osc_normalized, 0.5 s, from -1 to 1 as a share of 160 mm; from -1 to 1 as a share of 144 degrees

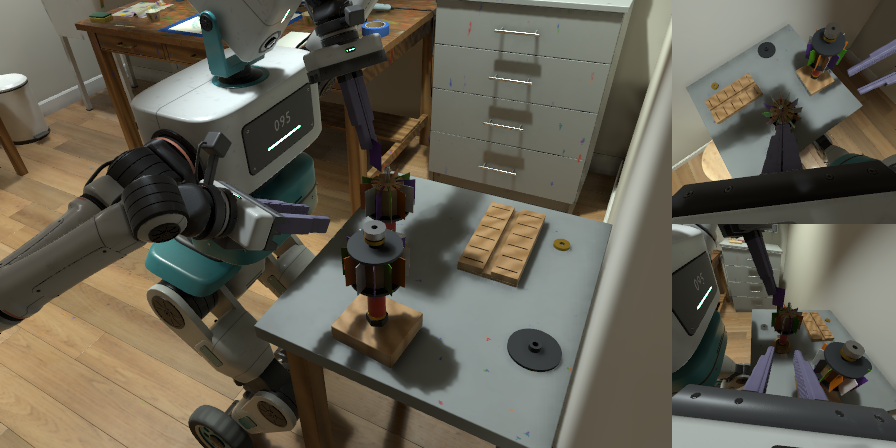R 306 -158 184, 21 81 -54, 97 -25 0, 36. L 301 37 216, 37 -19 -91, -44 -90 0, 0. Base. Camera 686 -653 652, -44 65 -61, 86 51 -7

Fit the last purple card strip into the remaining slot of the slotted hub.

[0.000, 0.000, 0.000, 0.000, 0.000, 0.000, 0.44, -0.001, 0.002, -0.144, 0.000, 0.000, 0.000, 1.00, 0.000, 0.000, 0.000]
